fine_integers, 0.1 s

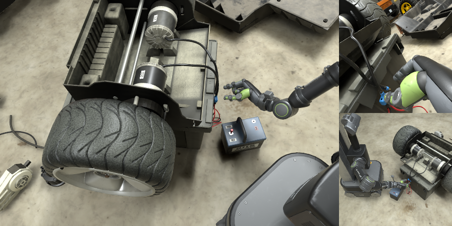R 505 -147 262, 62 73 -29, 73 -67 -15, 21, tips 16 24 113, 18 72 113, 7 50 70, -12 47 63, -26 44 58. Camera 172 295 1119, 42 -23 -88, -63 -77 -10
50505,-14743,26163,-20024,-7451,-13805,2087,1607,2424,11315,1780,7239,11320,669,5023,7046,-1179,4673,6348,-2621,4397,5781

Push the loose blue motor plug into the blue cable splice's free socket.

50370,-13564,24676,-19064,-7261,-13208,2116,1576,2378,11316,1705,7605,11276,670,5033,7047,-1178,4675,6299,-2617,4399,5730
